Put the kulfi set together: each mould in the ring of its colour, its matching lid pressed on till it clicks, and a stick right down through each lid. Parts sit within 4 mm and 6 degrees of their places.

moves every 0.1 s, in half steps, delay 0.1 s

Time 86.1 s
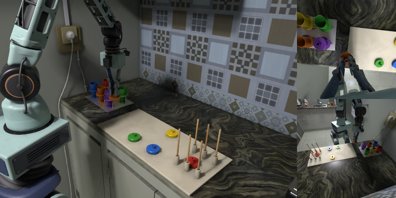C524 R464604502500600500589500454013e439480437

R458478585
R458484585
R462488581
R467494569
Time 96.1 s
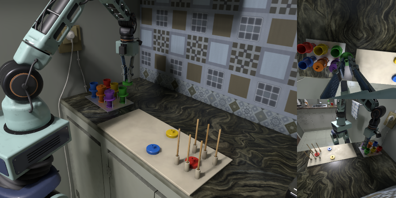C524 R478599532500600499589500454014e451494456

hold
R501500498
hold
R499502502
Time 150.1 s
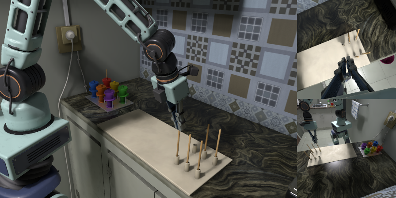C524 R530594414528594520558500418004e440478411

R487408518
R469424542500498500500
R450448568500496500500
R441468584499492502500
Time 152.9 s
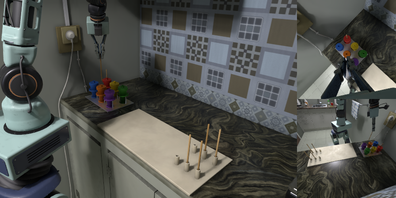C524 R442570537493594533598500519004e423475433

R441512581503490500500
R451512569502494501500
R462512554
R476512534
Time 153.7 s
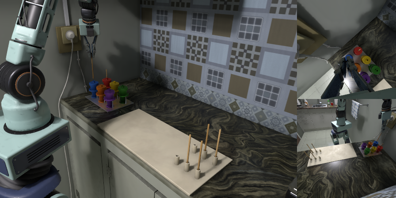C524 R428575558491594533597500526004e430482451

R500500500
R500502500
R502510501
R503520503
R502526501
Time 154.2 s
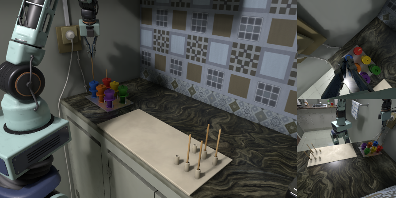C524 R428576558491594533597500526004e430482452

R500528500
R500538500
R500552500
R500566500
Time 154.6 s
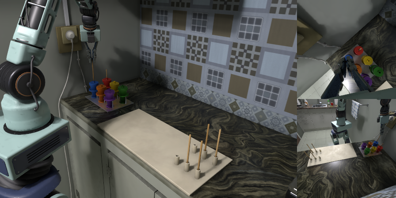C524 R428584558491594533597500526004e431484454

R500572500
R500566500
R500552500
R500536497
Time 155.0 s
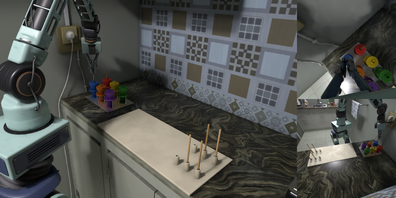C524 R428599558491594533597501526004e434487459

R500520500
R500508500
hold
hold
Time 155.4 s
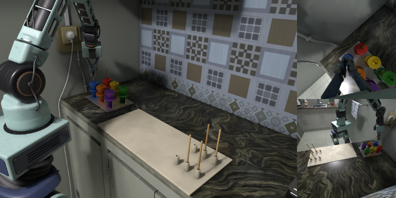C524 R428603558491594533597500526004e435489461

R500502500500500500514
hold
hold
hold
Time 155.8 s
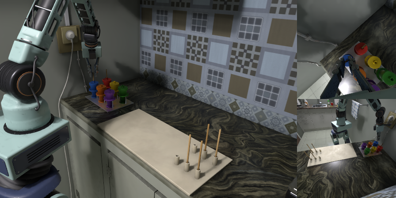C524 R428603558491594533597500526020e435489461

hold
hold
R500494500
R500482500
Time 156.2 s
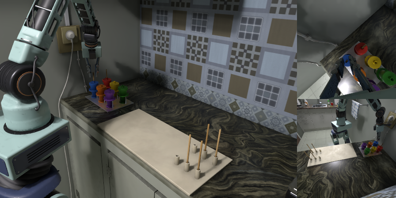C524 R428603558491594533597500526020e435489461

R501458498
R501432498
R515422486
R537428463498500499500
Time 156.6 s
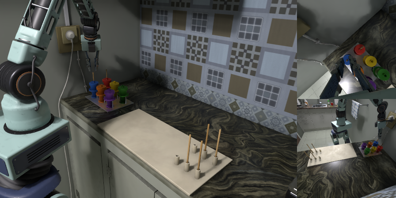C524 R429592558491594534597500526020e433486457

R558442442
R568460430497502500500
R574476423497506500500
R576484423496508499500
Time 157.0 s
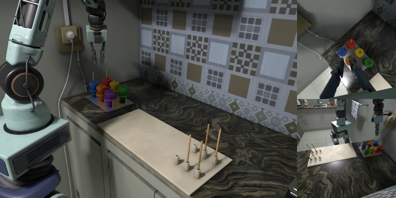C524 R441580544492594533597500524020e431480444

R578488422493508499500
R578492422493508499500
R578496422493510499503
R576498420493512499503
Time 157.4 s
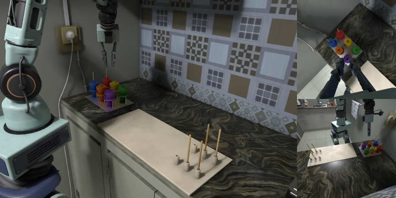C524 R458578527495595530598500518020e428476434

R576498423491512498500
R576500420490514499500
R578502422490514499500
R575504422491514498500
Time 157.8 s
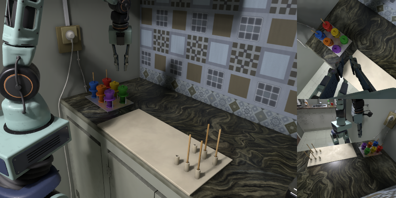C524 R475578509497597525600501508023e427475429

R578504422491516498500
R577504419490516499500
R578506422490516499500e529506488
R576508423490516499500
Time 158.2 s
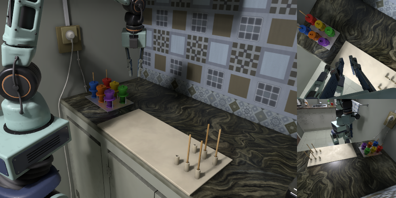C524 R491579491500598518600500497023e429475426

R578506422490516499500
R575508422489514501500
R575510422492514501500
R576510423492514501500
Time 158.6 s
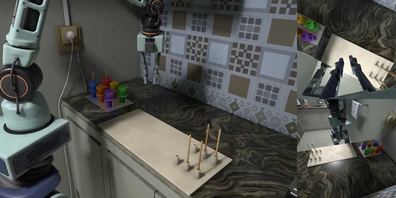C524 R508580474501599511599501485023e437477424

R578510422492514501500
R576512423492512501500
R575514422493512499500
R576514420493512499500
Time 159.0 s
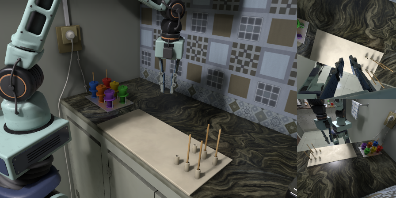C524 R525583457501600505597501475023e447481422

R575514422494510500500
R578516422494508500500
R575518425497506500500
R574518426497506500500
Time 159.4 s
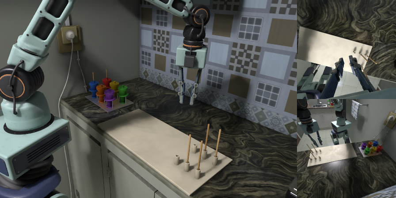C524 R541586439500600502595501469023e458487419

R566520433
R554520443498502499500
R539518460
R524514475
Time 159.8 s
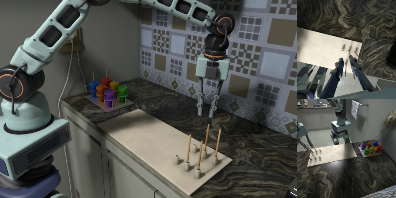C524 R554590425499600501594501466023e470497415

R512510489
hold
R500500500498500499500
hold
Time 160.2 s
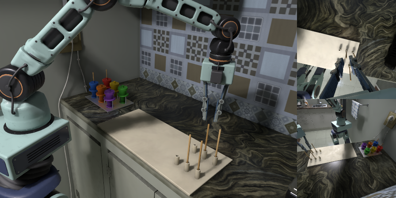C524 R556592423500600500594501466023e472499414

hold
R499508502
R499516502e502504491
R499528502
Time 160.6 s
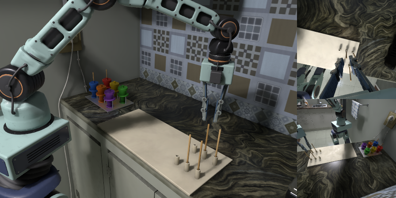C524 R556593423500600500594500466023e472499414

R498536499
R500536500
R500532500
R500522500
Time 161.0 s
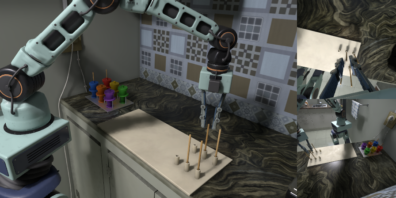C524 R556600423500600500594500466023e474501413

R500514500
hold
hold
R500500500500500500477
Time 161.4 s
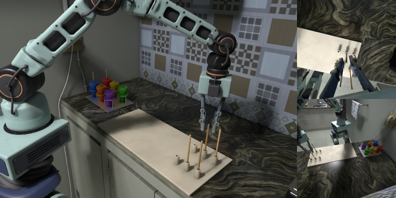C524 R556603423500600500594500466023e475502413

hold
hold
hold
hold
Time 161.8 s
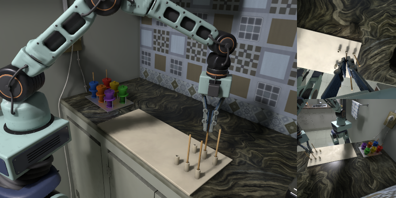C524 R556603423500600500594500466005e475502413

hold
hold
hold
R500486500
R500470500
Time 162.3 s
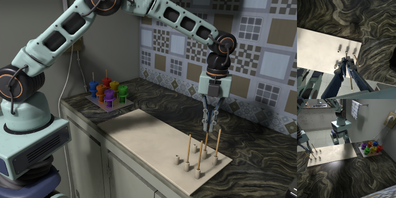C524 R556603423500600500594500466004e475502413

R499444502
R499424502
R493406508
R486404520
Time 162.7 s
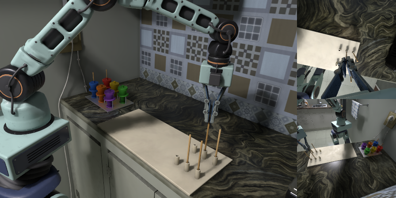C524 R556592423500600500594500466004e471499414

R467426545
R449452569
R437468583
R434476586
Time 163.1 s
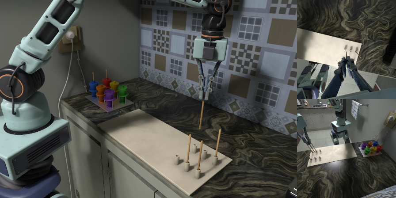C524 R549575432500600500594500466004e463491417

R434484586
R436488584
R433488587
R433490587
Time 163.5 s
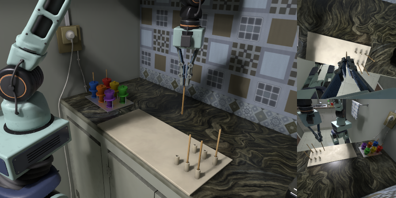C524 R535571451500600500594500466004e453485423

R433492587
R436494584
R436496587
R434496589
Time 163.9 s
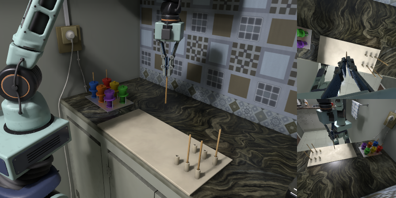C524 R521569471500600500594500466004e446481428

R433496587
R434498586
R433500587
R434502586e498504524
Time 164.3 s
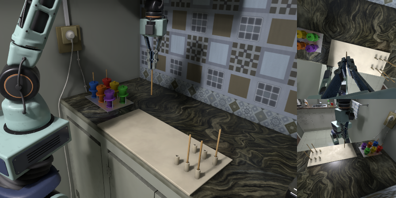C524 R506568490500600500594500466004e441480434

R433502587
R437502586
R434502589500500500500
R433502587
